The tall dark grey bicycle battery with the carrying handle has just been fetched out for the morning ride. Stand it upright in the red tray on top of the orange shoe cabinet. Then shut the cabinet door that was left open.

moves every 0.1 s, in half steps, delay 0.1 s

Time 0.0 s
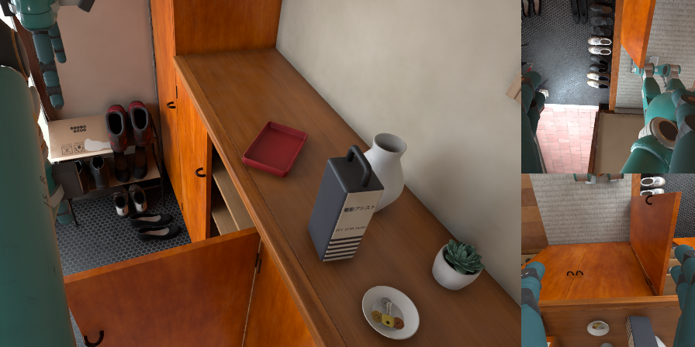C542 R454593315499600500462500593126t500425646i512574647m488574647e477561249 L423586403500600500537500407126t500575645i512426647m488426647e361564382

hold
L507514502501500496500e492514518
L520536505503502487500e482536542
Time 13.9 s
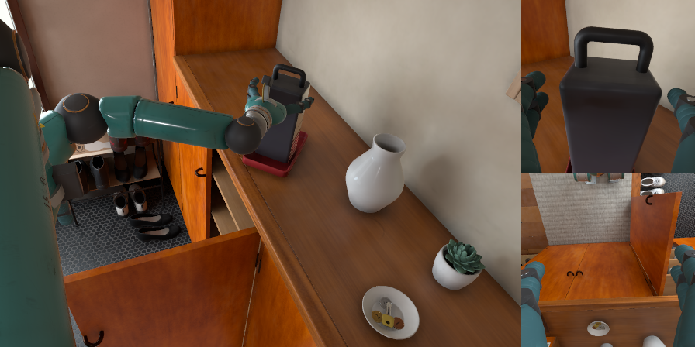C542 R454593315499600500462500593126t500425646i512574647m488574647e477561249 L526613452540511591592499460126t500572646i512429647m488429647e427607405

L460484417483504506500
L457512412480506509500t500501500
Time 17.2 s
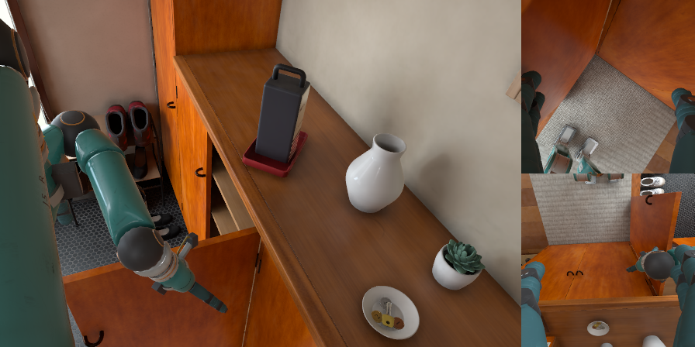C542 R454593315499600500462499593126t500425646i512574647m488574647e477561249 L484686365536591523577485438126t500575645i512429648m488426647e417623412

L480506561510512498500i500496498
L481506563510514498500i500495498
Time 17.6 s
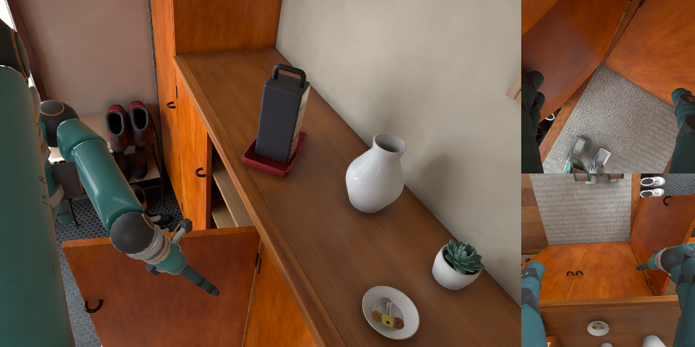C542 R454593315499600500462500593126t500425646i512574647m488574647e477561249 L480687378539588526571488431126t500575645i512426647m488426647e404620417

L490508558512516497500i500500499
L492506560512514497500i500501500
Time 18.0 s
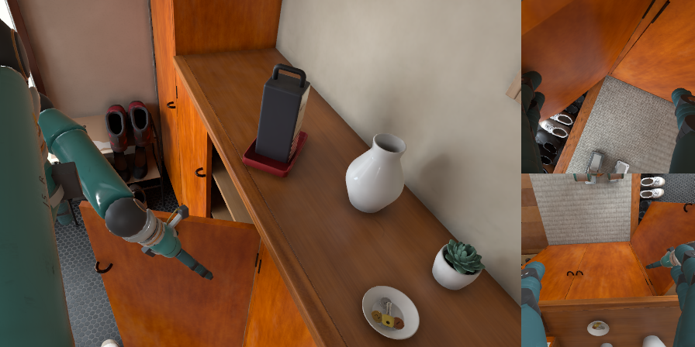C542 R454593315499600500462499593126t500425646i512574647m488574647e477561249 L478689391545585529563493422126t500575645i512427647m488426647e393617418

L499510560511516495500
L503508561511516495500
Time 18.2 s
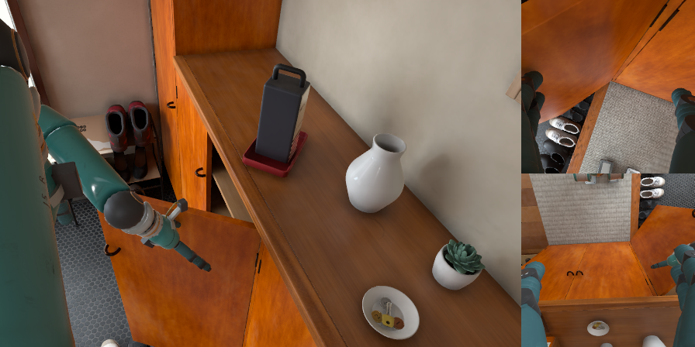C542 R454593315499600500462499593126t500425646i512574647m488574647e477561249 L477690397548583530558495418126t500575645i512427647m488426647e388616419

L504508565514514497500
L506510566514514497500
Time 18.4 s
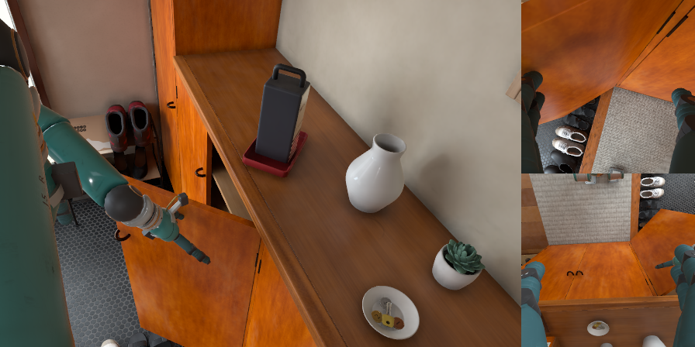C542 R454593315499600500462499593126t500425646i512574647m488574647e477561249 L478691404551580530553498415126t500575645i512427647m488426647e385615419

L510510565511516495500
L515508566511516495500
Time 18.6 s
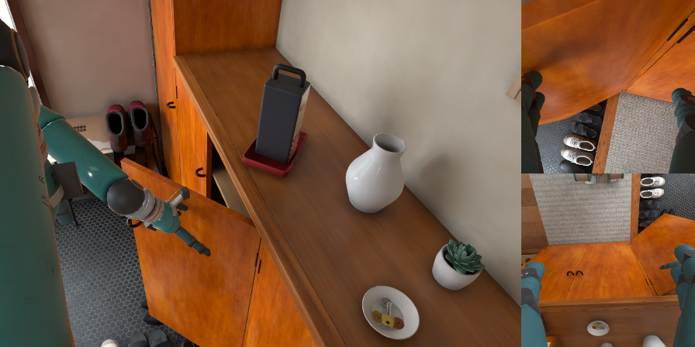C542 R454593315499600500462499593126t500425646i512574647m488574647e477561249 L479692412554578531548502412126t500575645i512427647m488426647e382615418

L516508564511516495500
L518508562511514495500
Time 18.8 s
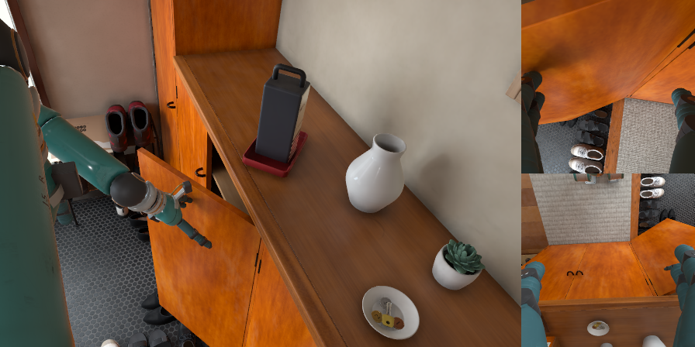C542 R454593315499600500462499593126t500425646i512574647m488574647e477561249 L481693420558575531541506409126t500575645i512427647m488426647e381615418

L518508555510512498500
L519506549510512498500
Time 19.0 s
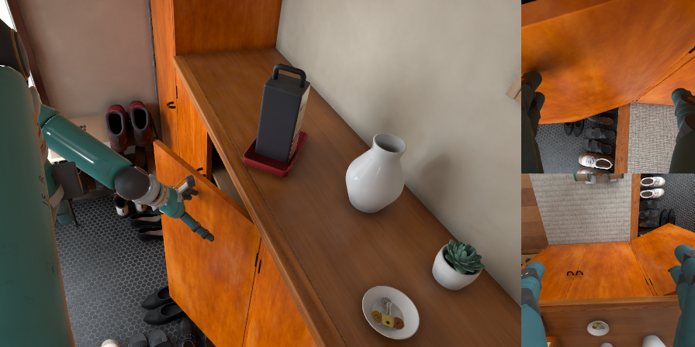C542 R454593315499600500462500593126t500425646i512574647m488574647e477561249 L482694425560574531538508408126t500575645i512426647m488426647e381616419

L520506545509510496500
L520506540507510496500
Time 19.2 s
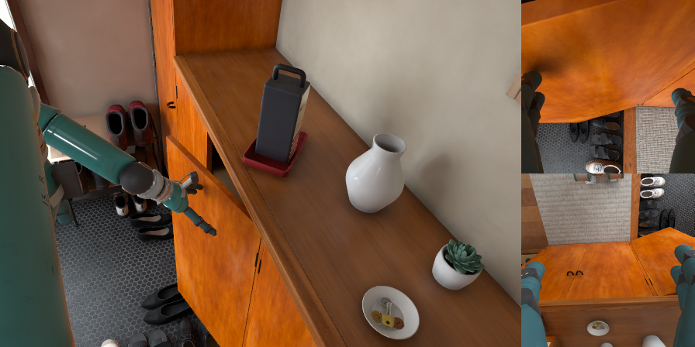C542 R454593315499600500462500593126t500425646i512574647m488574647e477561249 L484694431562572531534511407126t500575645i512426647m488426647e382617419

L520504538506508499500
Re498500500 L520502538506508499500e516502500
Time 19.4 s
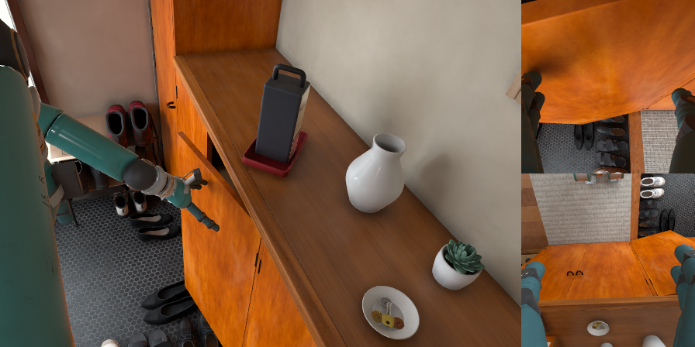C542 R454593315499600500462500593126t500425646i512574647m488574647e477561249 L487695435564571531531513406126t500575645i512426647m488426647e383618419

L520504536505508497500e518502499
L521502534505506497500
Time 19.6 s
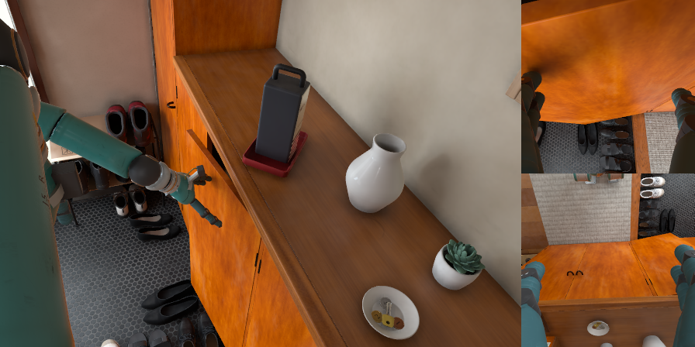C542 R454593315499600500462500593126t500425646i512574647m488574647e477561249 L489695439565570530528515405126t500575645i512426647m488426647e385618419

L520502532506506499500
L518502531506506499500
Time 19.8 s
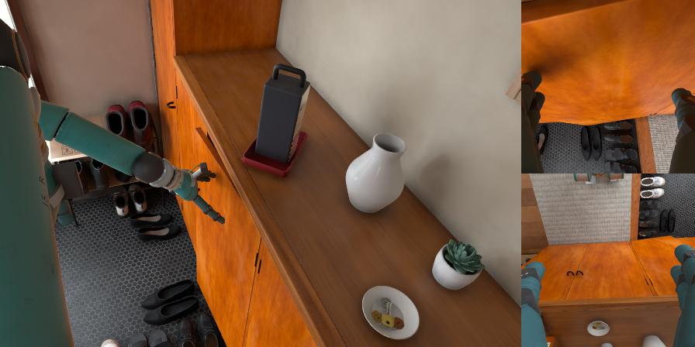C542 R454593315499600500462500593126t500425646i512574647m488574647e477561249 L491696443566569530526517405126t500575645i512426647m488426647e387619419

L515502527504504499500
L510502516
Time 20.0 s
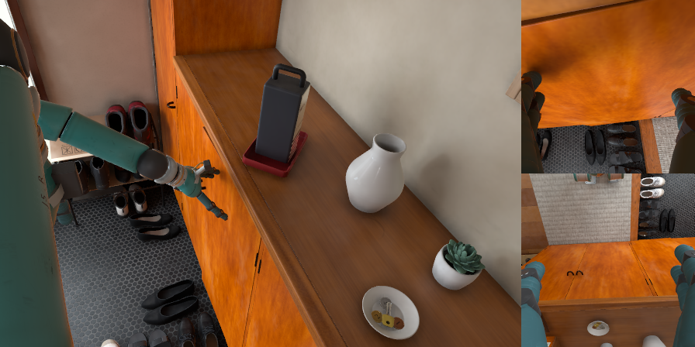C542 R454593315499600500462500593126t500425646i512574647m488574647e477561249 L493696446567568530524519405126t500575645i512426647m488426647e389619419

hold
L500500500
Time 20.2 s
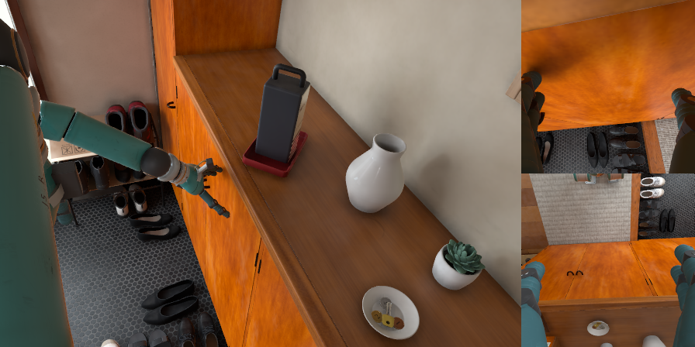C542 R454593315499600500462500593126t500425646i512574647m488574647e477561249 L494696447567568530523519405126t500575645i512426647m488426647e389620419

L500500500500502500500
hold
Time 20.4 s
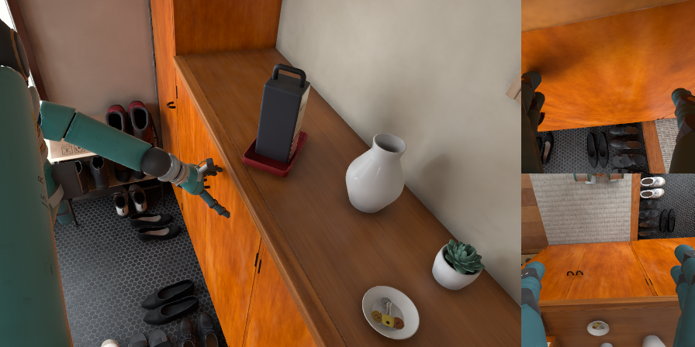C542 R454593315499600500462500593126t500425646i512574647m488574647e477561249 L494696447567568530523519405126t500575645i512426647m488426647e389620419

hold
hold
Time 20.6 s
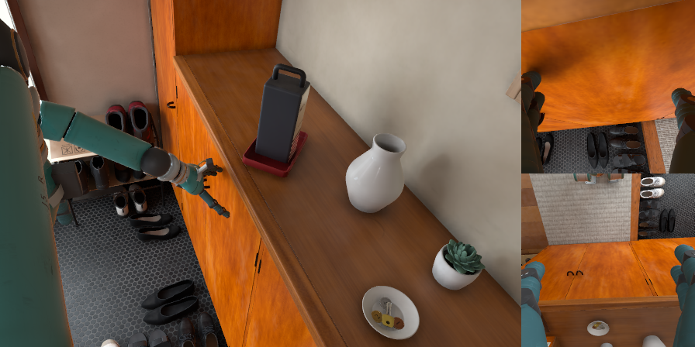C542 R454593315499600500462500593126t500425646i512574647m488574647e477561249 L494696447568567530523519404126t500575645i512426647m488426647e389620419

hold
L483496492
L461492485
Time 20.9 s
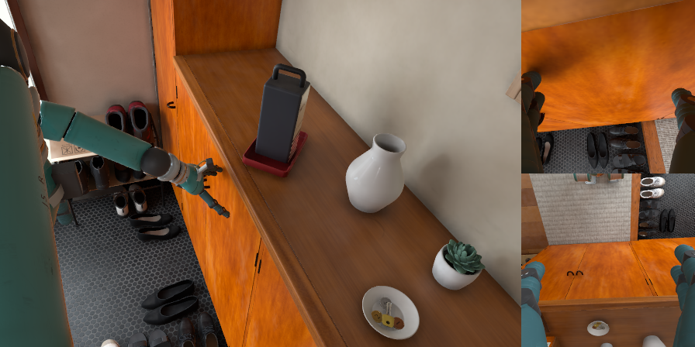C542 R454593315499600500462500593126t500425646i512574647m488574647e477561249 L493696447568567530523519404126t500575645i512426647m488426647e388619419

L443490477
L436490475
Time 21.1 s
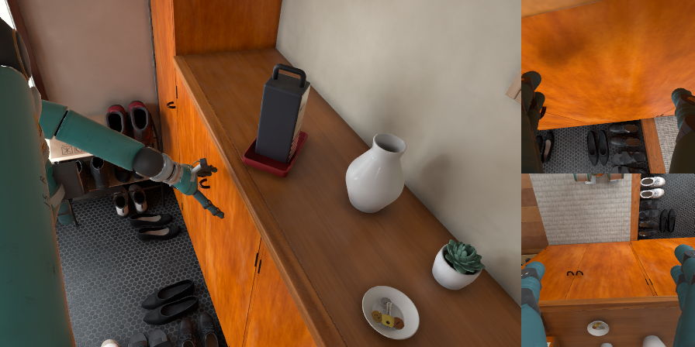C542 R454593315499600500462500593126t500425646i512574647m488574647e477561249 L487695444568567530523519404126t500575645i512426647m488426647e382617419

L445490479
L461494485
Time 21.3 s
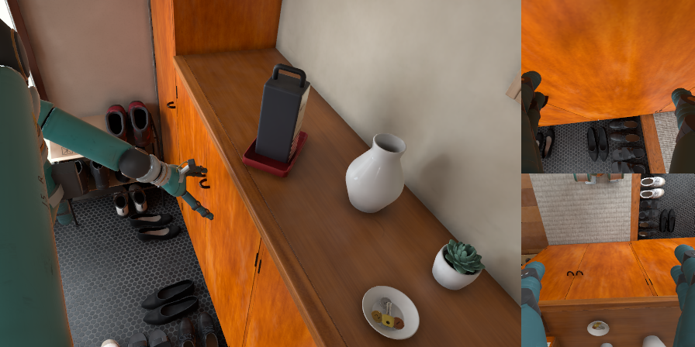C542 R454593315499600500462500593126t500425646i512574647m488574647e477561249 L480693442568567530523519404126t500575645i512426647m488426647e377614418

L482498492
L495500497
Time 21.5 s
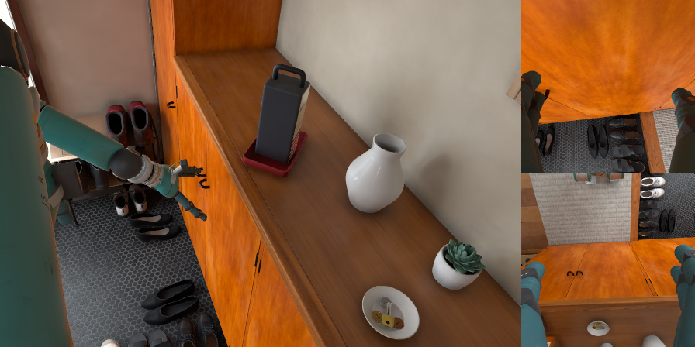C542 R454593315499600500462500593126t500425646i512574647m488574647e477561249 L478693441568567529523519404126t500575645i512426647m488426647e375613417

hold
hold
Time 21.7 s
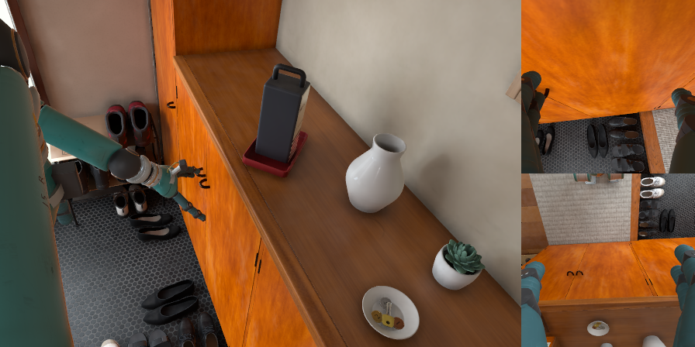C542 R454593315499600500462500593126t500425646i512574647m488574647e477561249 L478693441568567529523519404126t500575645i512426647m488426647e374613417

hold
L500500500
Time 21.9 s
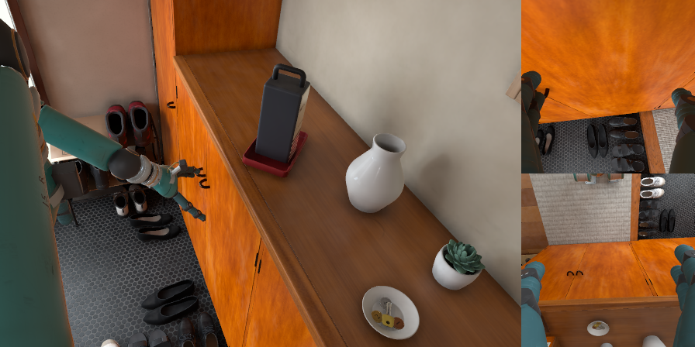C542 R454593315499600500462500593126t500425646i512574647m488574647e477561249 L478693441568567529523519404126t500575645i512426647m488426647e375613417

hold
hold
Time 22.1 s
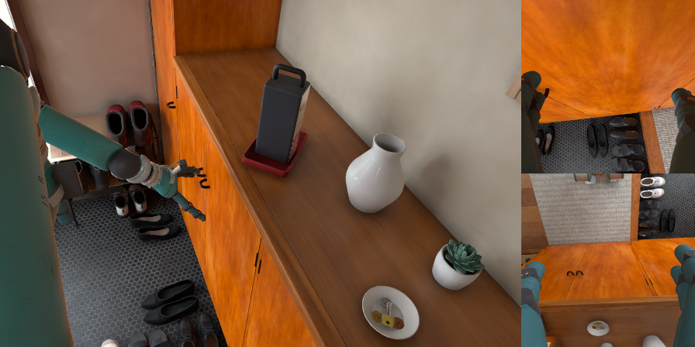C542 R454593315499600500462500593126t500425646i512574647m488574647e477561249 L478693441568567529523519404126t500575645i512426647m488426647e375613417

hold
hold
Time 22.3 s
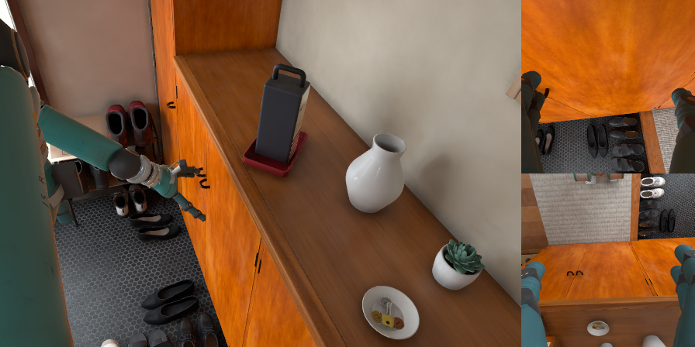C542 R454593315499600500462500593126t500425646i512574647m488574647e477561249 L478693441568567529523519404126t500575645i512426647m488426647e375613417

done
